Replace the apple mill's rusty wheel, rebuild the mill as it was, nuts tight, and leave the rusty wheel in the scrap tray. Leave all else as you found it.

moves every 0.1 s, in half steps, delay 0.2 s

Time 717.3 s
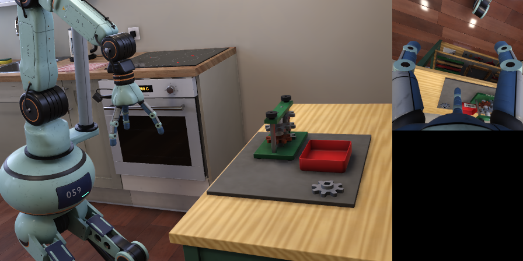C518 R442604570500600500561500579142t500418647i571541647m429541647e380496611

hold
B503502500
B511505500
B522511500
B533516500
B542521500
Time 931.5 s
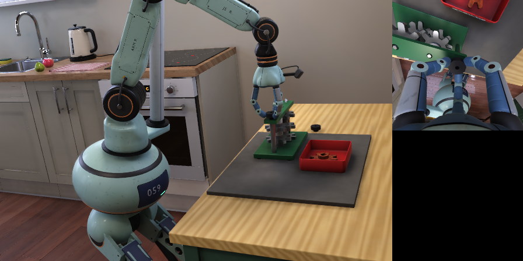C518 R547608590500600500434500425029t500477646i520510646m482513646e471502596

R500500500500544500500i468495484m519476484
R500500500500530500500
R500500500500518500500i467498483m518476484
hold
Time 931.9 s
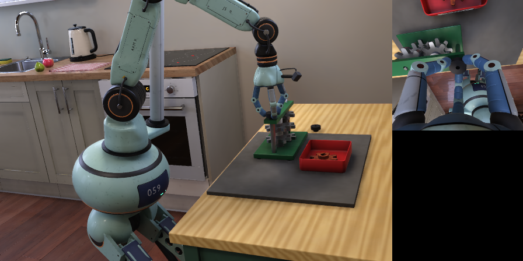C518 R547608590500600500410500457029t500478645i522506646m483513646e471502596

Ri466499483m518475484
hold
Rt501514493i473496487m517482488
Rt500505498i491499497m505493497
R500498500500506500500t500499500i501501500m499501500
Rt500497500i502502500m497502500
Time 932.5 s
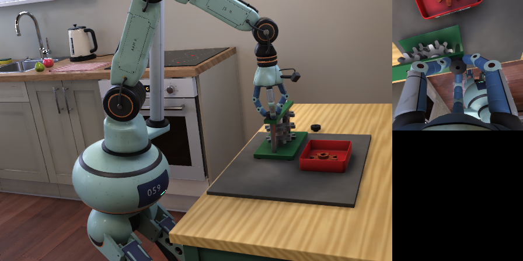C518 R547608590500600500407500462029t500478645i522506646m483513646e471502596

R501496498t500496500i503503500m496502500
R499482497m497501500
R502466504500494500500i503503500m497501500
R516456523500466500500t500499500i501504500m496500500
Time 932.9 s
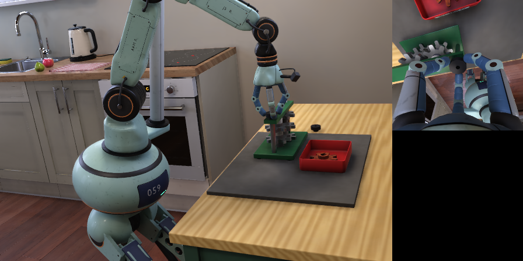C518 R547608590500600500407500464036t500474646i525508646m480515646e471502596

R533458544500434500500t500498500i500505500
R548476561500410500500t500498501i499504500m497500501
R556494571500398500500m498500501
R558504572500394500500
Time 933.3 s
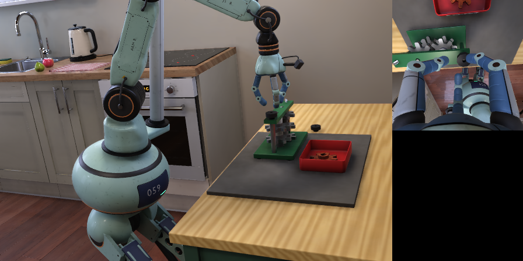C518 R551599595500600500418500443042t500472646i527512646m476515646e471502597

R557506574500390500500i499501500
R557504574500390500500
R558504572502394501500
R560506573503392499500
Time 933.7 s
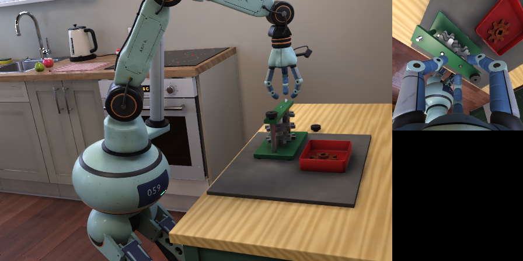C518 R563599610500600499484499401044t500470647i526514646m474516647e482507602

R557510574501392498500
R553520571501394498500
R555538570501396498500
R550562559501410498500
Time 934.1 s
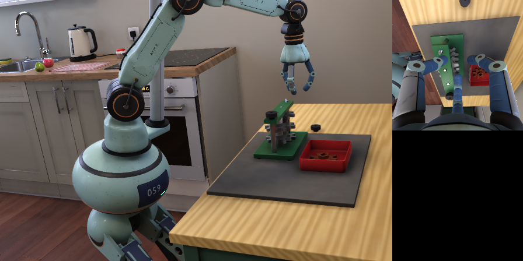C518 R576600626500600500560500420044t500470647i526515646m474515647e494515609

R542582552501422498500
R537592546500430500500
R535592545500434500500
R533590541501438498500
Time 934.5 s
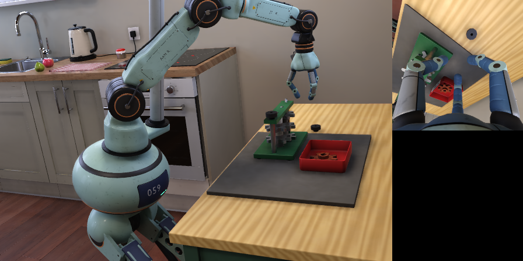C518 R587613639500600500597500476044t500470647i526515646m474515647e506527617

R527582535501446498500
R518562524501464498500
R510542514501482498500
R504520505501494498500
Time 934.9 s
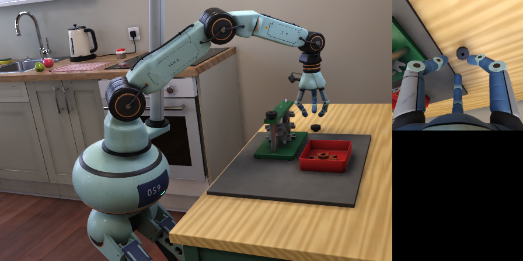C518 R594632648499600500597501522044t500470647i526515646m474515647e515542624

hold
R501500498500500500500
hold
hold
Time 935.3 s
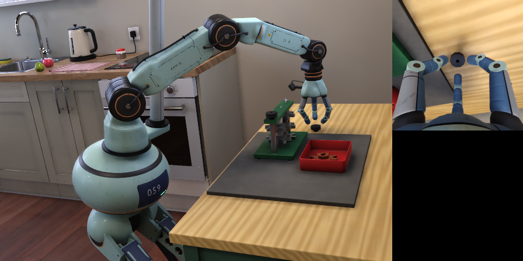C518 R595638650500600500595500531044t500470647i526515646m474515647e517546625

R499508502
R499516502
R500526500
R500528500
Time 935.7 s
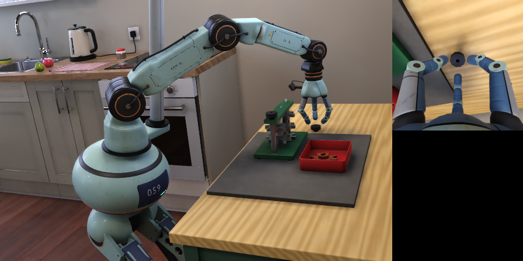C518 R595638650500600500595500531044t500470647i526515646m474515647e517546625

R500522500
R500514500
R500508500
hold
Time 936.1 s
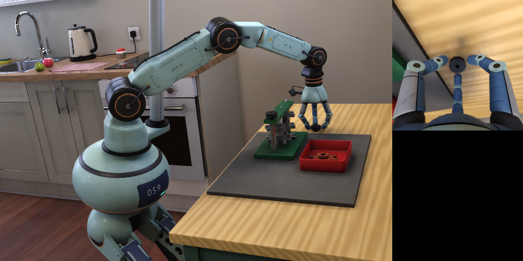C518 R595644650500600500595500531044t500470647i526515646m474515647e518549625

hold
hold
Rt500505500i496498500m504497500
hold
Rt500505500i496498500m505497500
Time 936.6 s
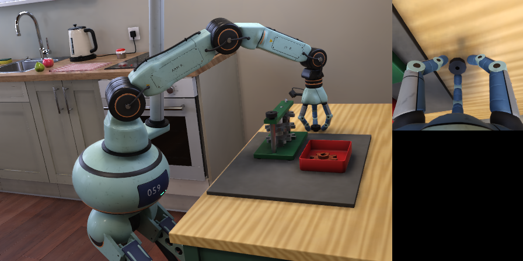C518 R595645650500600500595500531044t500471647i526515646m474515647e518549625

Rt500505500i496497500m505497500
Rt500505500i496497500m505497500
Rt500501499i499499499m502499499
Rt500505497i494497497m507496496
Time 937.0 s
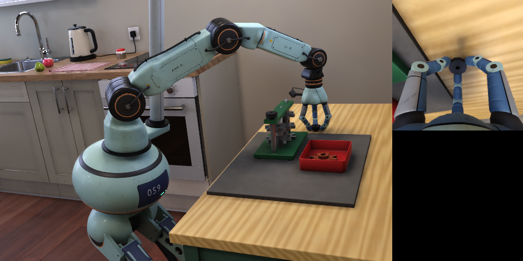C518 R595645650500600500595500531033t500476647i522512647m479512647e518549625

Rt500509496i489494495m512493494
Rt500511496i486492494m514491493
hold
R500488500
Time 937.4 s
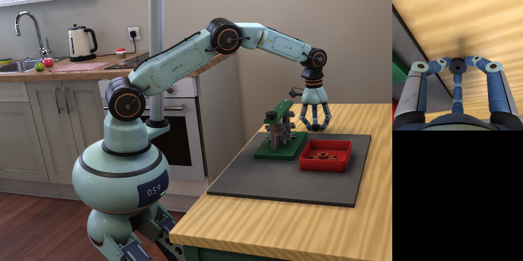C518 R595645650500600500595500531030t500478646i521512646m480512646e518549625

R500468500i487493494
R495444497500484500500
R485424490500458500500
R475416483500430500500
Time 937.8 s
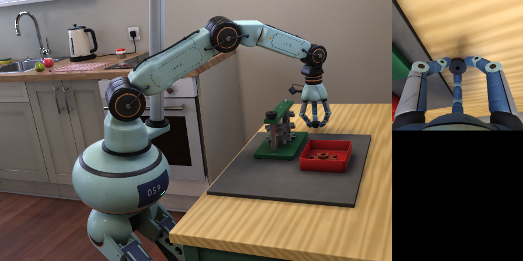C518 R595640650500600500595500532030t500478646i520511646m480511646e518548625

R468420479500408500500
R464424478500396500500
R462428477500394500500
R461426476499392502500
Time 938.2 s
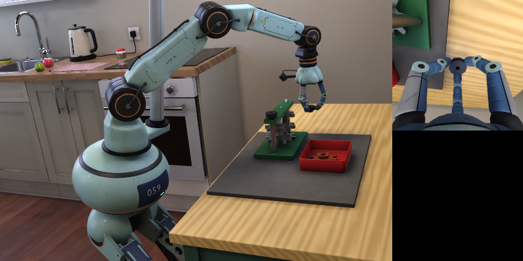C518 R589623646500600500563500578030t500478646i520512646m480511646e511535622

R462426475499392502500
R463430476500392500500
R463436476500392500500
R465450477500394500500
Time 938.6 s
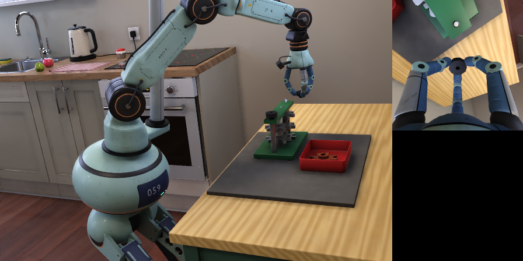C518 R581607641500600500487500599030t500478646i520512646m480511646e502523617

R465472477499392502500
R463490476497392501500
R462498477500394500500
R467504481500406500500
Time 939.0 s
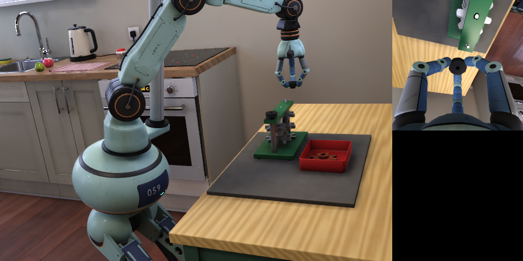C518 R573598636500600500420500560030t500478646i520512646m480511646e493514613

R477510485500430500500
R487510491500456500500
hold
hold
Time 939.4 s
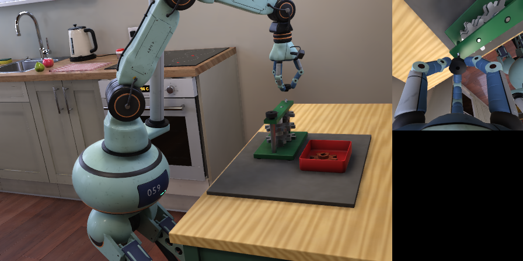C518 R567599632500600500400500502030t500478646i520512646m480511646e487510610

R500500500
Rm514493494
R500506500500498500500
R501518498500494500500
R501526498500492500500
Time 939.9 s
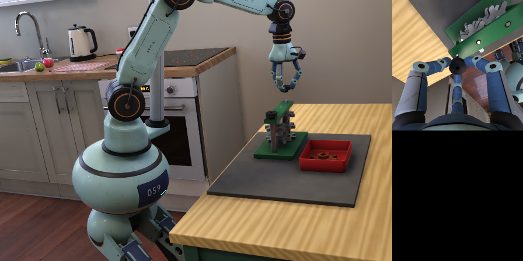C518 R566599632500600500400500498030t500478646i520512646m480512646e487510610

R503526499500494500500
R501520498
R500516500
R500512500
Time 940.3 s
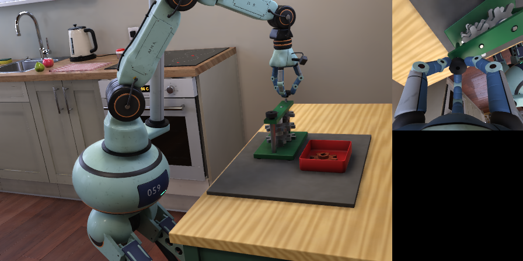C518 R567605632500600500400500494030t500478646i520512646m480512646e488511610

R500512500
R500508500
hold
hold
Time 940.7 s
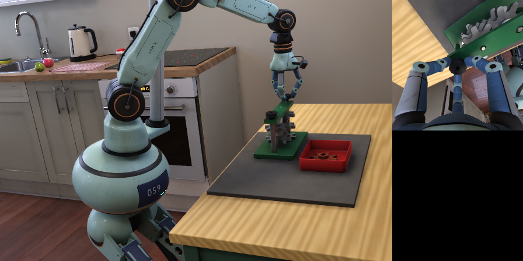C518 R567607632500600500400500494030t500478646i520512646m480512646e489511610

R501502498500548500500
R501502498500598500500
R501502498500620500500
R500502500500620500500
R498502499500622500500
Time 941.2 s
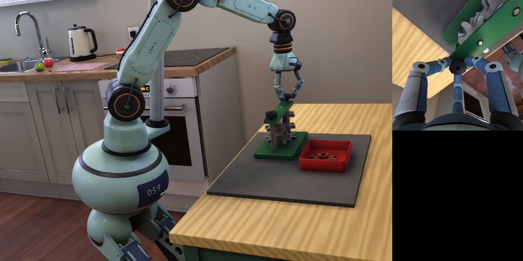C518 R567607632500600500404500529030t500478646i520511646m480512646e489511610

R498502499500622500500t500510496i486494494
R500502500501620503500
R500502500501622503500
R500502500500620500500
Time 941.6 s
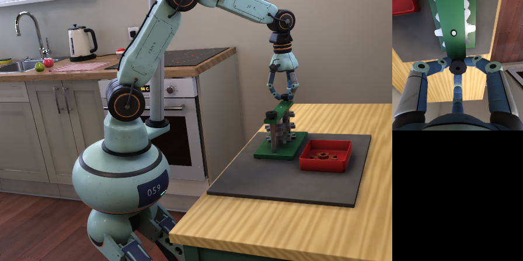C518 R567607632501600500462500593030t500478646i520512646m480512646e489511610

R500502500500622500500
R500502500500622500500
R500502500500620500500
R500502500500618500500
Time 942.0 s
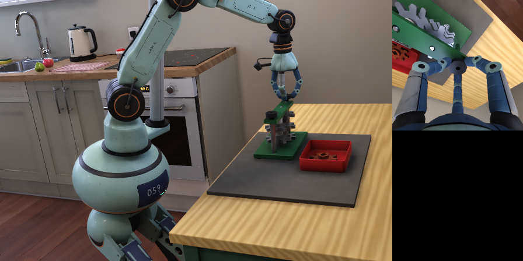C518 R567607632500600500549500587030t500478646i520512646m480512646e489511610

R500502500500618500500
R500502500500622500500
R500502500500622500500
R500502500502620501500
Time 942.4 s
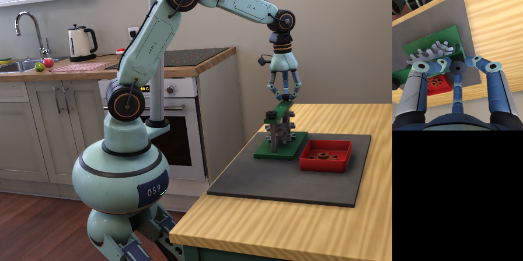C518 R566607632500600500599500517030t500478646i520512646m480512646e489511610

R500502500502620501500
R502502501500620500500
R502502501500620500500
R500502500500620500500
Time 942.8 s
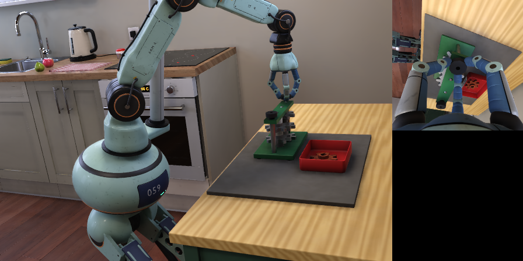C518 R566607632500600500574500433030t500478646i520512646m480512646e489511610

R501502498500620500500
R501502498500620500500
R501502498500620500500
R501502498500618500500
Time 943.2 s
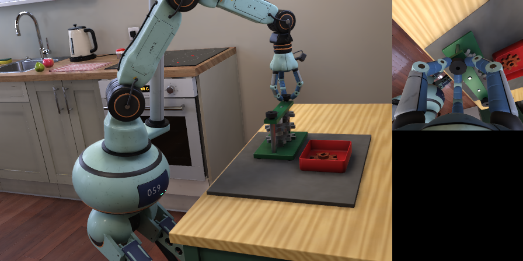C518 R567607632500600500494500400030t500478646i520512646m480512646e489511610

R501502498500612500500
R500502500500570500500
R500502500500524500500
hold
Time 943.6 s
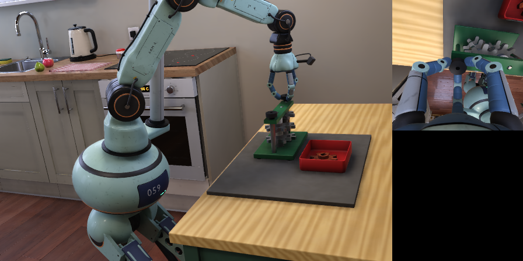C518 R567607632500600500419500441030t500478646i520512646m480512646e489511610

hold
R501502498500502500500t500507497i489496496m511494495
Rt500503499i496499499m504498499
Rt500499500i501500500m499500500
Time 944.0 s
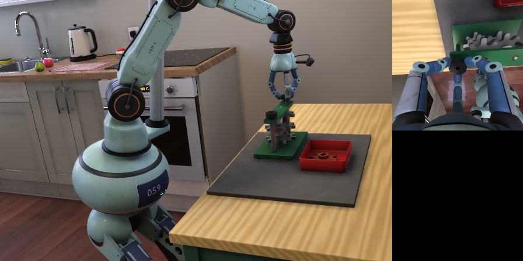C518 R567607632500600500413500450030t500478646i520512646m480512646e489511610

R500502500499492502500t500497500i503501500m498502500
R500502500500450500500t500495500i504502500m496502500
R500502500500404500500m497502500
R500500500500382500500t500497500
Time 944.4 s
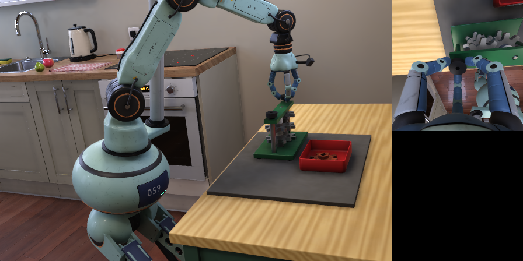C518 R567607632500600500414500449034t500476646i522513646m478513647e489511610

R500498500500380500500t500498500
R500498500501380498500
R500500500501382498500i501500500m499500500
R500500500500380500500
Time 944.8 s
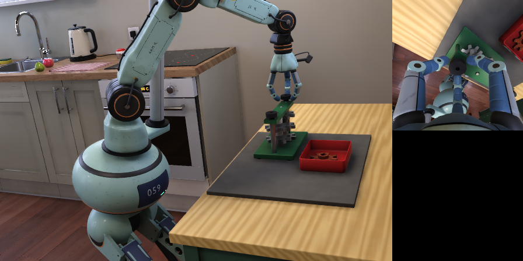C518 R567608632500600500476500403041t500472646i524514646m475514647e489511610

R500500500500380500500
R500500500500382500500
R500498500500380500500
R500498500500380500500
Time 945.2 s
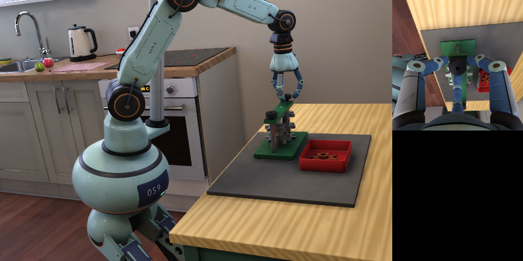C518 R567608632500600500561500420042t500471646i525514646m475514647e489511610

R500500500500380500500
R500500500500382500500
R500500500500380500500
R500500500500380500500
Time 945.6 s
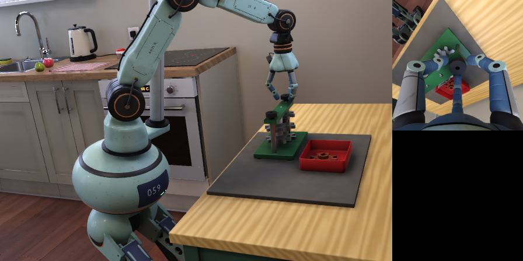C518 R567607632500600500600500498042t500471646i525514646m475514647e489511610

R500500500500382500500
R500500500500380500500
R500500500501380498500
R500500500501378498500
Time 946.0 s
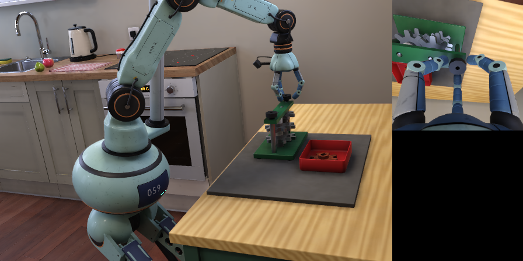C518 R567607632500600500565500576042t500471646i525514646m475514647e489511610

R500498500500380500500
R500498500498382499500
R500500500498380499500
R500500500500378500500
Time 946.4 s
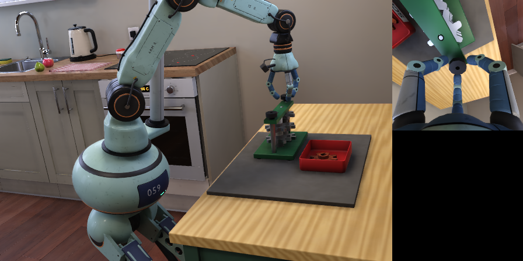C518 R567607632500600500480500598042t500471646i525514646m475514647e489511610

R500500500500380500500
R500500500500382500500
R500498500500388500500
R500500500500428500500
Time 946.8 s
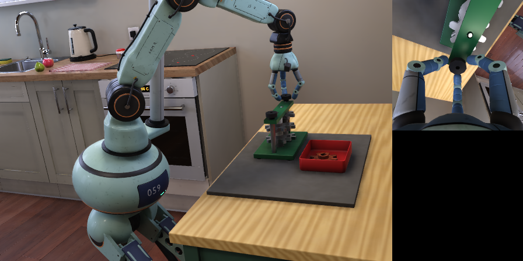C518 R567607632500600500411500545042t500471646i525514646m475514647e489511610

hold
hold
hold
R500500500500498500500t500504500i496498500m505497500
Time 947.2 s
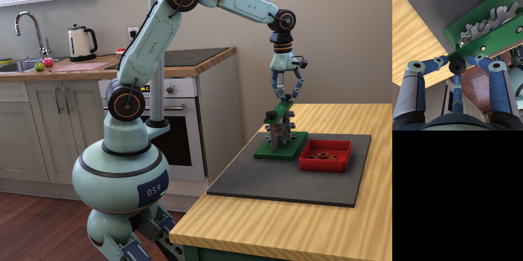C518 R567607632500600500400500493042t500471646i525514646m475514647e489511610

hold
Rt500504500m505497499
Rt500504500i496498500m505497499
Rt500504500i496498500m501500499
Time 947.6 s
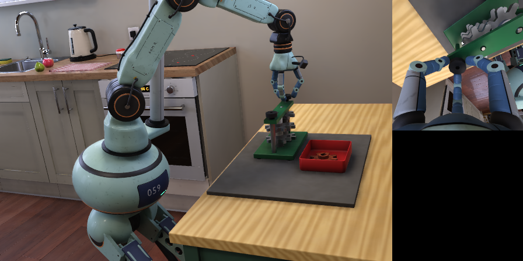C518 R567607632500600500400500492035t500474646i522513646m478512647e489511610

R501500498500508500500t500499500i499500500
R500500500500548500500t500503498i497498498m505497498
R500500500500594500500t500505498i495497497m508495497
R500500500500614500500
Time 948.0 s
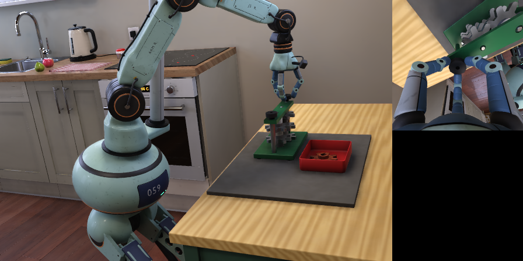C518 R567607632500600500400500500033t500475647i521512647m478513647e489511610

R500498500500620500500i493497497
R500498500500620500500t500505498m508494497
R500500500500620500500t500506498i492497498
R500498500500620500500
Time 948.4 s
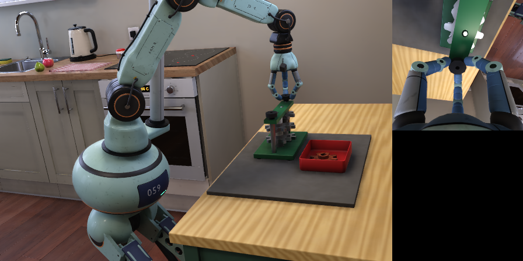C518 R567607632500600500433500575031t500476646i521511646m480513646e489511610

R500498500500620500500i492497497
R500500500500620500500
R500500500500620500500
R501500498502620501500
